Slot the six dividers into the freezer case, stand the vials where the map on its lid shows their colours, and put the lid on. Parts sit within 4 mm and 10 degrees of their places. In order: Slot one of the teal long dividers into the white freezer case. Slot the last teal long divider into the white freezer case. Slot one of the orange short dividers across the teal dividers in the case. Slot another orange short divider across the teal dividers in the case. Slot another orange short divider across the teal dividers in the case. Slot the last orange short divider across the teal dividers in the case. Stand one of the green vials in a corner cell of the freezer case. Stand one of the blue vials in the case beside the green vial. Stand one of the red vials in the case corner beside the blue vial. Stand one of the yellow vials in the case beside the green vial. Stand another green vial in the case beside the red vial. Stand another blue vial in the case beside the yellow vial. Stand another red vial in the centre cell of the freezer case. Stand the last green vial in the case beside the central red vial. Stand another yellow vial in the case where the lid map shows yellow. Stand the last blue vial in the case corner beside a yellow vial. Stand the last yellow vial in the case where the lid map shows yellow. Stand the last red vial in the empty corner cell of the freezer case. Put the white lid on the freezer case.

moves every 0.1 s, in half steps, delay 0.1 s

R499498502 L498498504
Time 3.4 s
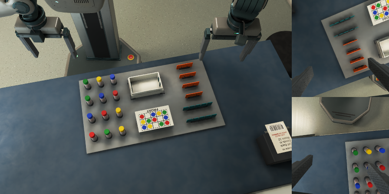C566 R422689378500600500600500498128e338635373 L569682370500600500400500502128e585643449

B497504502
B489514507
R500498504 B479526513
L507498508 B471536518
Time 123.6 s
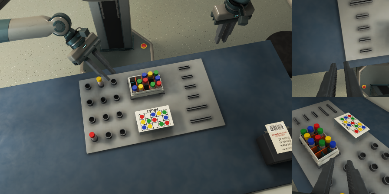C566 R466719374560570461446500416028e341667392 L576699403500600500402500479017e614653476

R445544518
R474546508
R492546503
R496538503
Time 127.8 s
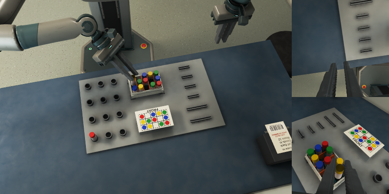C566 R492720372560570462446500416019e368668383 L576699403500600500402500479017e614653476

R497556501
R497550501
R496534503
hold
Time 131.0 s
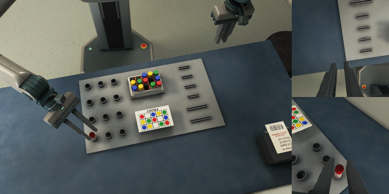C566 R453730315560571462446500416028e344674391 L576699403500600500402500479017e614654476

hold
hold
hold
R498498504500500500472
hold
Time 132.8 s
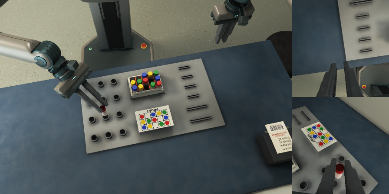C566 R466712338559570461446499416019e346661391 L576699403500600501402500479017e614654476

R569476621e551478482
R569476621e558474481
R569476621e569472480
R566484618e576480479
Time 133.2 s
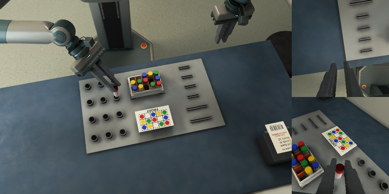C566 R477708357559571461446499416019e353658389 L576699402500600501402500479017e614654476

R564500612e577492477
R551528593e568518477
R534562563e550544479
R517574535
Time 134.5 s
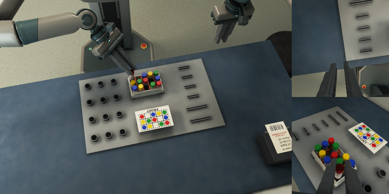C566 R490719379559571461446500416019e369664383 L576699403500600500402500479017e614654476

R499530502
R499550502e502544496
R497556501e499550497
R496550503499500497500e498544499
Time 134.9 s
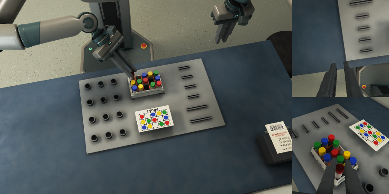C566 R490725379559571461446500416019e369668383 L576699403500600500402500479017e614654476

R496532503
hold
R499504502500500500500
hold
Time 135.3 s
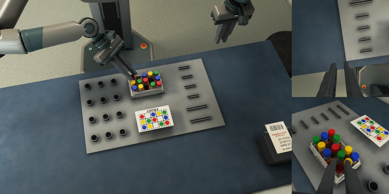C566 R490730379560570461446500416019e368673383 L576699402500600500402500479017e613654476

hold
hold
R496498503500500500540
R496498503500500500540
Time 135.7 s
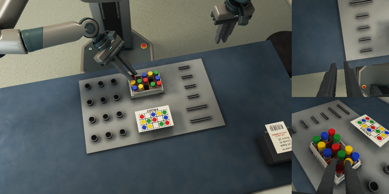C566 R490730379560570461446500416025e369673383 L576699403500600500402500479017e613654476

R497498501500500500540
R499498502500500500540
R499498502500500500534
hold
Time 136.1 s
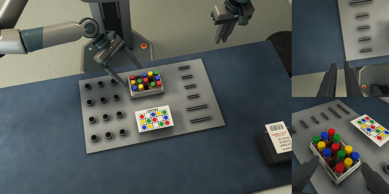C566 R490730379560570462446500416112e369673383 L576699403500600500402500479017e613654476

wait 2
R498478499
R499444497
R509422482499492502500
R521420461501480507500e504412506
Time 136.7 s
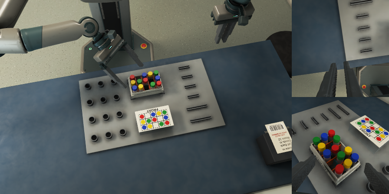C566 R490728378560570462446500416114e369671383 L576699402500600501402500479017e613654476

R533442436503466512500
R543470419502458514500
R548496408502454514500
R551510402502452514500
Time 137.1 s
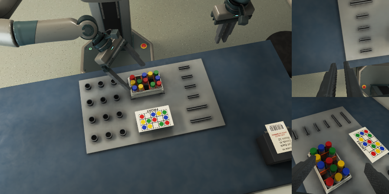C566 R495718370560574471459498409114e370659383 L576699403500600500402500479017e614654476

R550516400502452514500
R550520400502452514500
R549522406502454514500
R546522411502456514500
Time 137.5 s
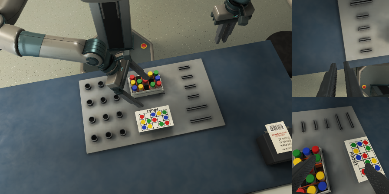C566 R503721354559580488484497401114e381660382 L576699402500600500402500479017e614654476

R542524420503458512500
R535534430501460512500
R527544442501462512500
R518546462500472509500
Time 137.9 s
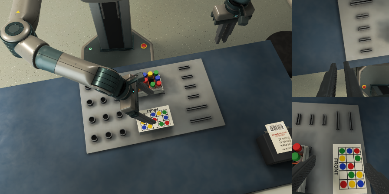C566 R511725340553585504508499400114e401669381 L577699402500600500402500479017e614654476

R509542480
R501528494
R496514500497498501500
hold
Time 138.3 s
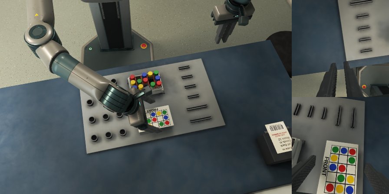C566 R514732335549586511521501402114e415673383 L577699402500600500402500479017e614654476

hold
hold
R498518504 Le501490498
R498536504
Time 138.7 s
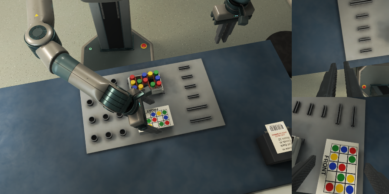C566 R513732335549587510521500402114e415674383 L576699402500600500402500479017e613654476

R498546504
R498544504500500500500
R496530503
hold
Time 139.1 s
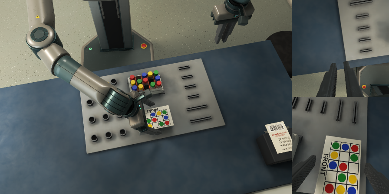C566 R513739335549586510521500402114e415677383 L576699403500600500402500479017e614652476

hold
hold
hold
R499498502500500500468
hold
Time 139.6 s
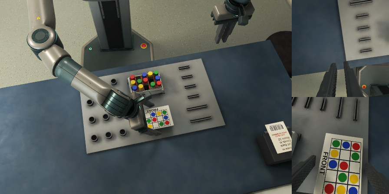C566 R513741335549587510521500402114e415678383 L576699403500600500402500479017e614652476

hold
hold
R497478505
R497444512
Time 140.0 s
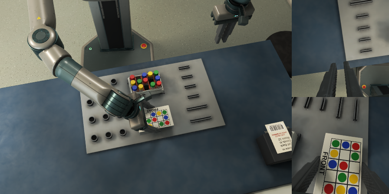C566 R513741335549587510521500402089e415678383 L576699402500600500402500479017e614652476

R492416531500500500490
R483404563
R476414597
R471430621
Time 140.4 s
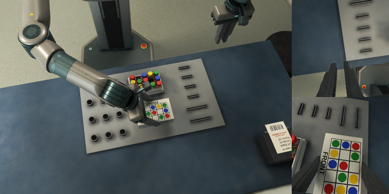C566 R512729340549587510521500402089e411672382 L577699402500600501402500479017e614652476

R469444636
R466452641
R468462638
R471476632e443464504
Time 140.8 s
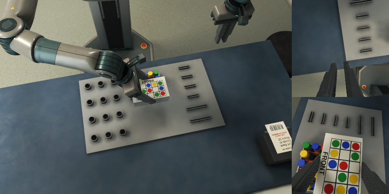C566 R508720360549587509520499402089e395663381 L576699403500600501402500479017e614652476

R476504606
R484536567
R491558533
R494562513
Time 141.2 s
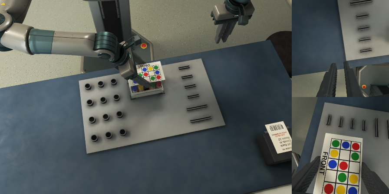C566 R504722376549587510521500402089e387659381 L576699403500600500402500479017e614652476

R498548504
hold
hold
hold
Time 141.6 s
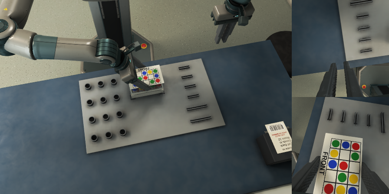C566 R504729376549587511521500402089e387664381 L576699402500600501402500479017e614652476

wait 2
R497502501
R497508501
R497522501
R497532501
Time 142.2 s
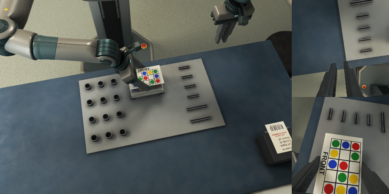C566 R504730376549587511521500402089e387665381 L576699403500600500402500479017e614652476

R499528502
hold
hold
R496502503
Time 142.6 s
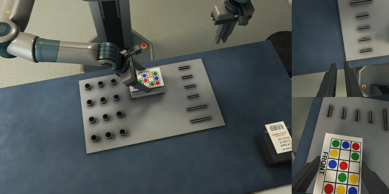C566 R504734376549587511521500402089e387668380 L576699402500600501402500479017e614652476

hold
hold
R496502503500500500525
hold
hold
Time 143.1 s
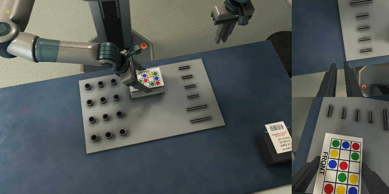C566 R504735376549587511521500402107e387668380 L576699403500600500402500479017e614652476

hold
R499480502
R499450502
R489418504
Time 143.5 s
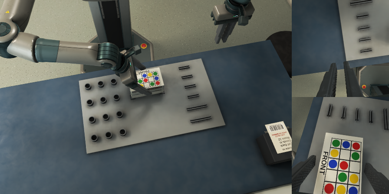C566 R504734376549587511521500402114e387668380 L576699402500600501402500479017e614652476

R476396509
R452392517
R428402526e431440514
R416420529
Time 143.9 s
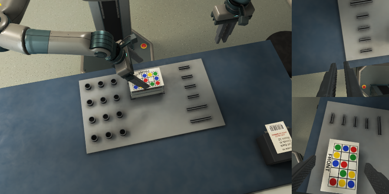C566 R500719377549587510521500402114e384660381 L577699403500600500402500479017e614652476

R417440530
R436458523
R462476515
hold
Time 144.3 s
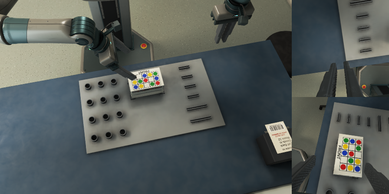C566 R488709381549586510521500402114e371653384 L576699403500600500402500479017e614652476

hold
hold
hold
hold
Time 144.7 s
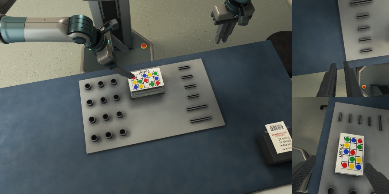C566 R487708382549587510521500402114e369652384 L577699402500600501402500479017e614652476

hold
hold
hold
hold
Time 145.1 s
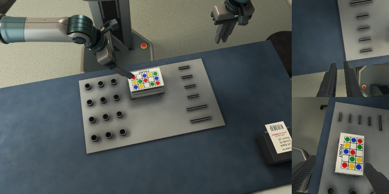C566 R487708382549587511521500402114e369652384 L576699403500600500402500479017e614652476

hold
hold
hold
hold
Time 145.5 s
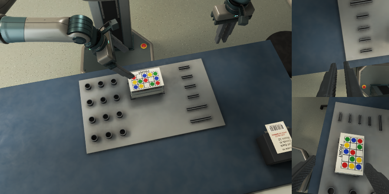C566 R487708382549587511521500402114e369652384 L576699402500600500402500479017e614652476

done
